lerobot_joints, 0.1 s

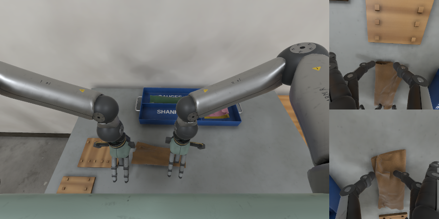R joints 90 19 -117 124 -64 -15 17, 341 -53 36, -1 7 -100, -99 11 1, 41, tips 0 -30 145, 23 101 131, 0 29 147, -23 101 131. L joints 95 36 -121 135 -66 -16 1, 323 167 53, -2 0 -100, 100 -5 -2, 41, tips 0 30 145, 23 -103 129, 0 -28 147, -23 -103 129. Torso joints 814. Base. Head 0 54. Camera 128 1 670, 58 0 -81, 0 -100 0
{"right_j1.pos": 90.4, "right_j2.pos": 19.3, "right_j3.pos": -116.6, "right_j4.pos": 124.0, "right_j5.pos": -63.6, "right_j6.pos": -14.6, "right_j7.pos": 17.5, "right_grip.pos": 33, "right_thumb_x.pos": 0.0, "right_thumb_y.pos": -30.0, "right_thumb_z.pos": 145.0, "right_index_x.pos": 23.0, "right_index_y.pos": 100.9, "right_index_z.pos": 130.8, "right_middle_x.pos": 0.0, "right_middle_y.pos": 28.9, "right_middle_z.pos": 146.7, "right_ring_x.pos": -23.0, "right_ring_y.pos": 100.7, "right_ring_z.pos": 131.0, "left_j1.pos": 95.1, "left_j2.pos": 36.1, "left_j3.pos": -121.5, "left_j4.pos": 135.0, "left_j5.pos": -66.4, "left_j6.pos": -15.9, "left_j7.pos": 1.3, "left_grip.pos": 32, "left_thumb_x.pos": 0.0, "left_thumb_y.pos": 30.4, "left_thumb_z.pos": 145.2, "left_index_x.pos": 23.0, "left_index_y.pos": -102.6, "left_index_z.pos": 128.9, "left_middle_x.pos": 0.0, "left_middle_y.pos": -28.2, "left_middle_z.pos": 147.2, "left_ring_x.pos": -23.0, "left_ring_y.pos": -102.6, "left_ring_z.pos": 129.2, "t1.pos": 813.9, "forward.pos": 0.0, "left.pos": 0.0, "turn_left.pos": 0.0, "pan.pos": 0.0, "tilt.pos": 54.4}

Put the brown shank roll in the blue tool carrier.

{"right_j1.pos": 90.5, "right_j2.pos": 19.4, "right_j3.pos": -116.5, "right_j4.pos": 123.8, "right_j5.pos": -63.5, "right_j6.pos": -14.4, "right_j7.pos": 17.1, "right_grip.pos": 19, "right_thumb_x.pos": 0.0, "right_thumb_y.pos": -21.0, "right_thumb_z.pos": 143.0, "right_index_x.pos": 23.0, "right_index_y.pos": 99.9, "right_index_z.pos": 131.8, "right_middle_x.pos": 0.0, "right_middle_y.pos": 15.9, "right_middle_z.pos": 143.7, "right_ring_x.pos": -23.0, "right_ring_y.pos": 99.7, "right_ring_z.pos": 132.0, "left_j1.pos": 95.1, "left_j2.pos": 36.2, "left_j3.pos": -121.5, "left_j4.pos": 135.0, "left_j5.pos": -66.4, "left_j6.pos": -15.9, "left_j7.pos": 1.3, "left_grip.pos": 33, "left_thumb_x.pos": 0.0, "left_thumb_y.pos": 29.8, "left_thumb_z.pos": 145.2, "left_index_x.pos": 23.0, "left_index_y.pos": -102.9, "left_index_z.pos": 128.6, "left_middle_x.pos": 0.0, "left_middle_y.pos": -28.3, "left_middle_z.pos": 147.1, "left_ring_x.pos": -23.0, "left_ring_y.pos": -102.5, "left_ring_z.pos": 129.3, "t1.pos": 813.9, "forward.pos": 0.0, "left.pos": 0.0, "turn_left.pos": 0.0, "pan.pos": -0.2, "tilt.pos": 54.4}
